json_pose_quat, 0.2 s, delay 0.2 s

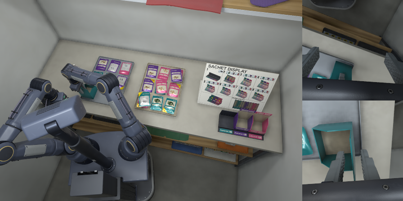R 466 179 125, 0 -1 -100, -95 30 -1, 26. L 260 211 303, 0 0 -100, 0 100 0, 110. Base. Camera -251 -303 1305, 45 2 -89, -6 -100 -5
{"right": {"position": [0.466, 0.179, 0.125], "rotation": [0.000, 0.591, -0.807, 0.004], "gripper": 0.026}, "left": {"position": [0.260, 0.211, 0.303], "rotation": [0.001, 0.000, -1.000, 0.001], "gripper": 0.110}, "base": [0.000, 0.000, 0.000]}

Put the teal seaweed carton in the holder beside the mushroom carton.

{"right": {"position": [0.466, 0.179, 0.126], "rotation": [0.001, 0.591, -0.807, 0.004], "gripper": 0.002}, "left": {"rotation": [0.001, 0.000, -1.000, 0.000]}}
